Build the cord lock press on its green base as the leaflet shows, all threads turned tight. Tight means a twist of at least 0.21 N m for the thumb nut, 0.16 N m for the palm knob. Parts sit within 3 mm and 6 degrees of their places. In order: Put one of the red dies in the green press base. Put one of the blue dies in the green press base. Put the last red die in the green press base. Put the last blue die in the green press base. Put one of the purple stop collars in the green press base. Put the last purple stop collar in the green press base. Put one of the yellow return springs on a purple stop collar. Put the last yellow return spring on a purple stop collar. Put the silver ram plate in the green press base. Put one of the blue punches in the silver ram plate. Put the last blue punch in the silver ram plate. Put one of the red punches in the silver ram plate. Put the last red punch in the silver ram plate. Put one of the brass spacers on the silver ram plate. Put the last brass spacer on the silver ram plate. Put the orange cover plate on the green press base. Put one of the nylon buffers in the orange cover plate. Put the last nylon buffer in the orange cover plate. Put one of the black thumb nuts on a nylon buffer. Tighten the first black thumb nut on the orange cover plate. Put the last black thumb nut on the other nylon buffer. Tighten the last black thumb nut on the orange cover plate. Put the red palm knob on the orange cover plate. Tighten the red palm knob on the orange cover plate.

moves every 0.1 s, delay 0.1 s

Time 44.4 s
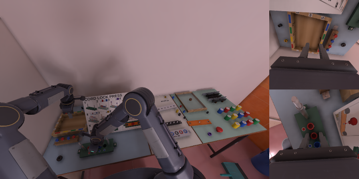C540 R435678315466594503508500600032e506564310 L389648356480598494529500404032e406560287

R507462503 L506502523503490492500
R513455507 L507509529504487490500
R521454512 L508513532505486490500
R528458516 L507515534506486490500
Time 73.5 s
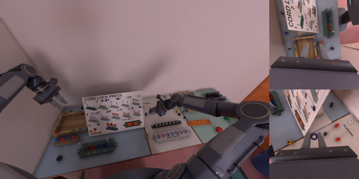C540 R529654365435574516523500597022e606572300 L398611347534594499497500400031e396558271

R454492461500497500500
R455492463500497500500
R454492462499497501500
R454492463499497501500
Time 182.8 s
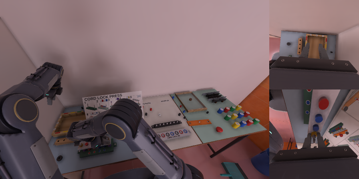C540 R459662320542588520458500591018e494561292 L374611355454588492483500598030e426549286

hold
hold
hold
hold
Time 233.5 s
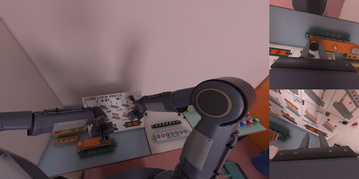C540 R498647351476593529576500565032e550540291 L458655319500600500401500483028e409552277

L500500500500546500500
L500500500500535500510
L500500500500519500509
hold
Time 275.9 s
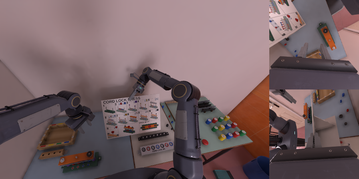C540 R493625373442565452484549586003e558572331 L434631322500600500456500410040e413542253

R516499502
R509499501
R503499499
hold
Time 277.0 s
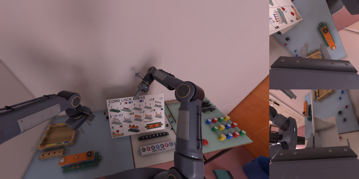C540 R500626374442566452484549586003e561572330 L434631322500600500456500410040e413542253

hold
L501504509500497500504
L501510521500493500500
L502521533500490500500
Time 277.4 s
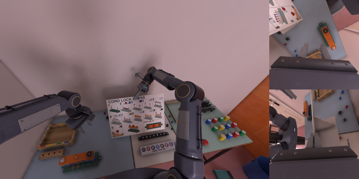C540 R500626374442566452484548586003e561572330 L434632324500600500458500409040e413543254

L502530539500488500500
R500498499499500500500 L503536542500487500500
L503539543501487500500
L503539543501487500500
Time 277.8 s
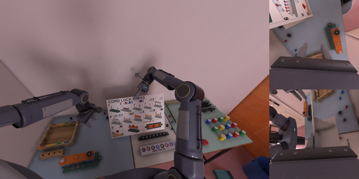C540 R500626374442565452484549586003e561572330 L435643339500600499473499404044e409550273

L502539542501487501500
L502539542501487501500
L503540542501487500500
L503540542501488500500
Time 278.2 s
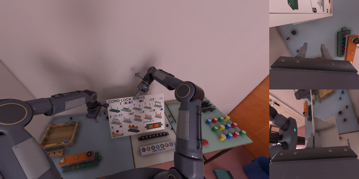C540 R500625374442565452484549586003e561572330 L436659357500600499491499400044e411562293

L502540541501488500500
L502540541501489500500
L502540540501489500500
L502537535501491500500
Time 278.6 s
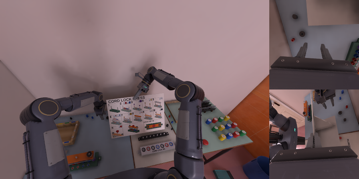C540 R500625374442565452484549586003e561572330 L437676374500600499508499400044e415578310

L502532528501494500500
L501524520501497500500
L500516512501498500500
L500508506
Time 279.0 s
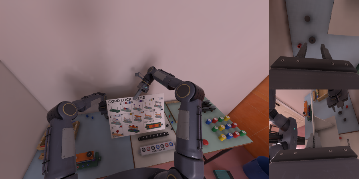C540 R500626374442565452484549586003e561572330 L437690386500600499517499401044e421593319

L500502501
hold
hold
hold
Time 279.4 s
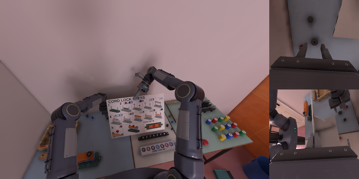C540 R500625374442565452484549586003e561572330 L437692388500600500518500402044e422596320

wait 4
L499508498
L499517497
L500522497
L500520498
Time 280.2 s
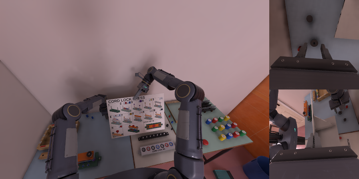C540 R500625374442565452484549586003e561572330 L437697387500600500518500402044e422598321

L500514499
L500509499
hold
hold
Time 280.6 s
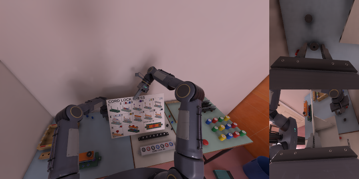C540 R500625374442565452484549586003e561572330 L437703387500600500518500402044e422602322

L500499499500500500460
L500499499500500500460
L500499499500500500460
hold
L500499499500500500468
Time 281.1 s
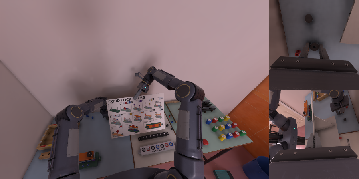C540 R500625374442565452484549586003e561572330 L437703387500600500518500402029e422602322

hold
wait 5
L500488498
L498476495e494485494
L491467484e485472487
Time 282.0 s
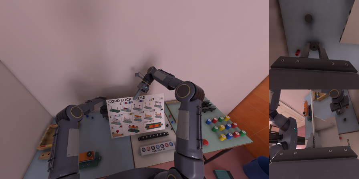C540 R500625374442565452484549586003e561572330 L437701387500600500518500402028e422601322

L483467471e478464479
L477467463
L476468460500500500500
L475470459
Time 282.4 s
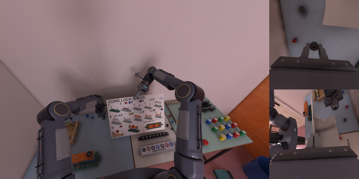C540 R500625374442565452484549586003e561572330 L431688377500600500518500402028e414586313

L475471458
L474471457
L475471458
L475471458
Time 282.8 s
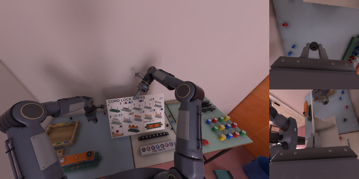C540 R500625374442565452484549586003e561572330 L421676361500600501518501402028e406571299

L475471458
L475472458
L474472458
L474472457
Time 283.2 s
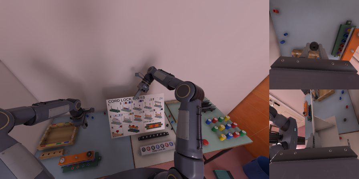C540 R500625374442565452484549586003e561572330 L410664344500600500518501402028e402559281

L476475458
L479479463
R501499499 L481483467
L486491476
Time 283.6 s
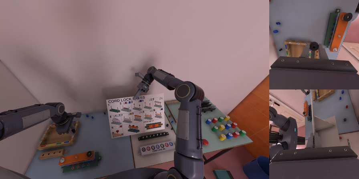C540 R500625374442565452484549586003e561572330 L400654328500600501518501402028e403550263

L491497484
L496500492
hold
hold
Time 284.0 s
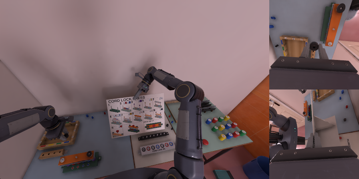C540 R500625374442565452484549586003e561572330 L396652321500600500518500402028e405547257

L500499499
R499499498
R492499497
R484498495
R474498494
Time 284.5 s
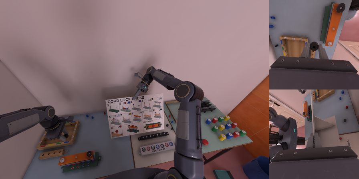C540 R498625374442565452484549586003e561572330 L396652320500600500518500402028e405547257

R467499493
R461499491
R458499490
R456498490
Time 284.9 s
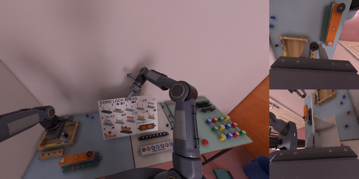C540 R484625371442565452484549586003e555572331 L396652320500600500518500402028e405547257

R457498491
R457498491
R455499490
R457499490
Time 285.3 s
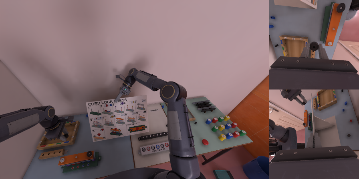C540 R465625368442565452484549586003e545573332 L396652320500600500518500402028e405547257

R456498490
R457498491
R456499491
R458500491
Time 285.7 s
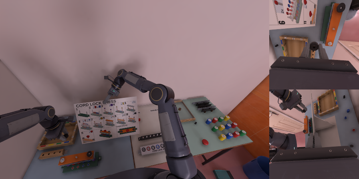C540 R447625365442565452484549586003e533577333 L396652320500600500518500402028e405547257

R461501491
R471511493
R484522495
R496528498
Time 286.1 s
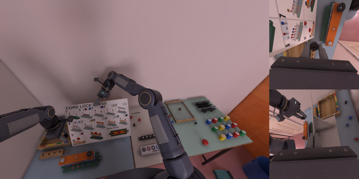C540 R432629362441565452484549586003e521583333 L396652321500600500518500402028e405547257

R502526499
R503521499
R502515498
R501510498
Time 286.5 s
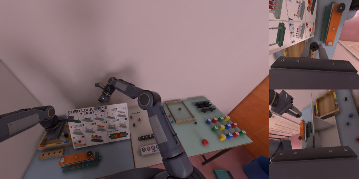C540 R431639362441565452484549586003e520587335 L396652320500600500518500402028e405547257

R502506499500500499533
R502502499
hold
R502500499
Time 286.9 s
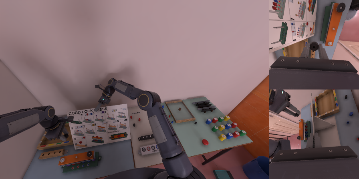C540 R431641362442566452484549586004e520588335 L396652320500600500518500402028e405547257

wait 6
R502499499
hold
hold
R502499499
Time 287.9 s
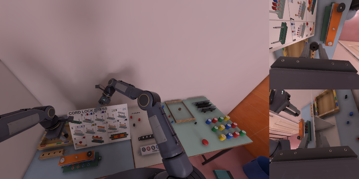C540 R432642362442566452484549586036e520588335 L396652321500600500518500402028e405547257

hold
R502497500
R500489505
R499480510
R499478511
R500481508
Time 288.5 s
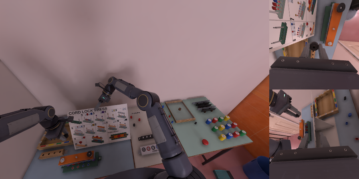C540 R431638364442566452485549586036e518589335 L396652321500600500518500402028e405547257

R500489504
hold
hold
hold
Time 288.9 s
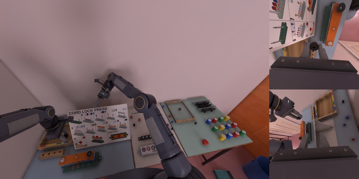C540 R431633367442566452484549586036e515591334 L396652320500600500518500402028e405547257

L500498489
L498499478
L496508464
L495519457
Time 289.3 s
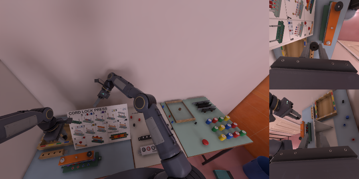C540 R431633367442566452484549586036e515591334 L395652316500600500518500402028e407546254

L495525458
L496525465
L498520475
L499514485
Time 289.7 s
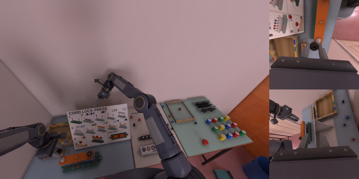C540 R431633367442566452484549586036e515591335 L393661301500600500518500402028e408545249

L500507492
L501502497
hold
hold
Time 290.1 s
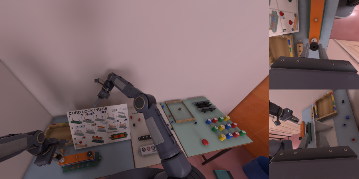C540 R431633367442566452484549586036e515591335 L392665297500600500518500402028e407545250

hold
hold
L502499500
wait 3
L501507499
